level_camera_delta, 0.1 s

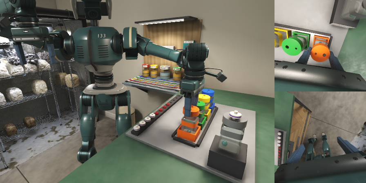R -389 74 595, 0 100 0, -100 0 5, 110. L 193 262 513, 0 100 -1, -62 -1 -78, 57. Base. Camera 390, -1 34 94, 100 3 0

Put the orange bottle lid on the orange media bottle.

L500504500500501500494 B500500500
